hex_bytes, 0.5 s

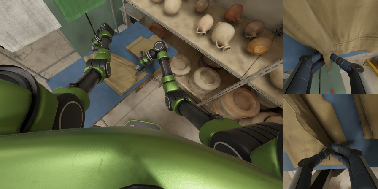R -18 713 471, -35 94 -3, 83 32 46, 0, tips 0 -7 142, 12 7 144, -12 7 145. L -371 716 676, -33 92 22, -85 -19 -48, 0, tips 0 6 142, 12 -8 145, -12 -7 144. Base. Camera 1549, 0 94 35, 100 0 0

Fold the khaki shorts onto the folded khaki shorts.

80D88F7F6A6472F98AFFF8008008008008008008008008007E379E8187417B0927FFF800800800800800800800800800800800800
